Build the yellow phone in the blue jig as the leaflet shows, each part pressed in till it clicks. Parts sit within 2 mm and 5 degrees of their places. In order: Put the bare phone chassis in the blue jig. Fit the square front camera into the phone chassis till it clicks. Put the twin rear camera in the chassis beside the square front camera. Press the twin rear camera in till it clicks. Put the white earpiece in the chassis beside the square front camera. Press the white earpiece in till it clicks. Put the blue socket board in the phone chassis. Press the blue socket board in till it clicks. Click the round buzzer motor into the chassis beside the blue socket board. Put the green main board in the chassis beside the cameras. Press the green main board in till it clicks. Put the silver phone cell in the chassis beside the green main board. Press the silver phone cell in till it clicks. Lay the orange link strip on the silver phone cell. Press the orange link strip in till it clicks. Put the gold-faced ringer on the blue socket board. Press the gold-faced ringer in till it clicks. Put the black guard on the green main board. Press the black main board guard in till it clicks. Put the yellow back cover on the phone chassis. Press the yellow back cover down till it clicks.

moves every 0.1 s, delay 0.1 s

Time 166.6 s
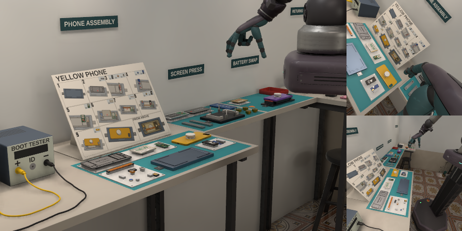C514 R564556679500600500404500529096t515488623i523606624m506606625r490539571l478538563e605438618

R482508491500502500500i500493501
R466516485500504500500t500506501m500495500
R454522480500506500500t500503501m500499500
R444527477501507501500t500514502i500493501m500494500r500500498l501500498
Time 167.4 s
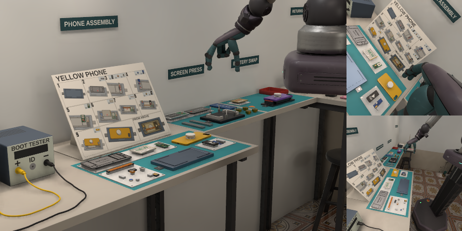C514 R542567670499600501407499538081t515501625i523595626m506598625r490540565l479539559e602442627

R474514485499503500500m500502500e484509513
R476512487499503500500e460501499
R471514486500504500500e437497489
R464517485501505501500
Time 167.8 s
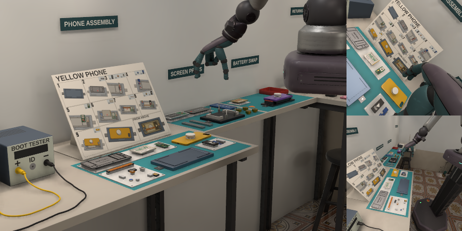C514 R533572665500600499409500541086t515496624i523597626m506598625r490540566l479539560e599446633

R458520484501506501500
R453523482501506500500
R448526479501507500500
R444529476501507500500e410524458
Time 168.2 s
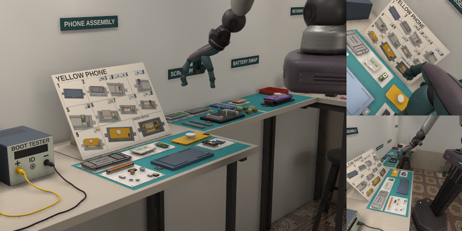C514 R521579660499600499411500546087t515496624i523597626m506598625r490540566l479539560e576447628

R442531474501508500500e409530447
R440531474502507501500e413536438
R439531473502507501500e422541434
R439532473502507501500e431546432
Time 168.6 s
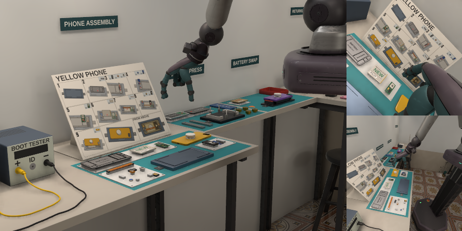C514 R503588653500600500415500553087t515496624i523597626m506598625r490540566l479539560e549456615

R440533473501507501500e440550433
R440534473501508501500e449553435
R441534474501507501500e457555439
R441536474501507500500e465557446
